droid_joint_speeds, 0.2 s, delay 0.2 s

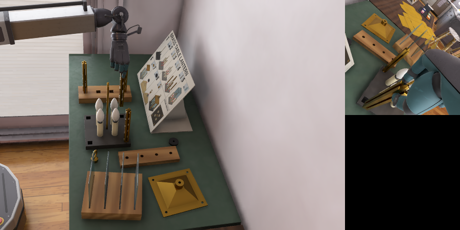R joints 1 92 276 -37 -98 96, 798 -121 1029, -1 1 -100, -18 -98 0, 0, tips 15 34 122, 16 62 122, 7 33 70, -8 28 65, -17 31 56. Torso joints 697. Base. Camera 410 -1237 1906, 38 64 -67, 91 -39 15

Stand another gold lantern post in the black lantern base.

[0.03, -0.07, 0.003, 0.00, 0.07, 0.02, 1.00, 0.000, 0.000, 0.000, 0.000, 0.000, 0.000, 0.000, 0.000, 0.000, 0.000, 0.000, 0.000, 0.000, 0.000, 0.000, 0.000, 0.000, 0.000, 0.00]
